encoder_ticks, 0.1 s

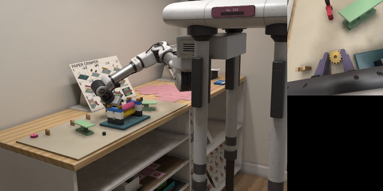R joints 46 104 -114 105 -107 102 148, 726 -141 885, 1 -71 -70, -100 -1 0, 30. Torso joints 643. Base. Camera -386 1198 1381, 57 -79 -23, -82 -57 -4
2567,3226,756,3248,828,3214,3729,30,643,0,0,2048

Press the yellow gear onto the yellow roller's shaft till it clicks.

2567,3227,756,3248,829,3214,3728,0,643,0,0,2048
